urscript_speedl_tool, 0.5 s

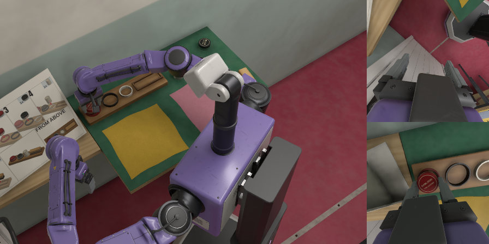R -392 1486 1103, -11 98 17, 82 -1 57, 52. L -370 1364 699, 0 100 0, 93 0 -36, 94. Base. Camera 2368, -2 82 57, 100 2 0

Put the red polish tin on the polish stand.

speedl(in_tool([-0.002, 0.001, 0.007, 0.00, 0.00, 0.00]), a=5) # right
rq_move(141) # right
speedl(in_tool([0.000, 0.000, 0.000, 0.00, 0.00, 0.00]), a=5) # left
rq_move(0) # left
set_base([0.000, 0.000, 0.000])
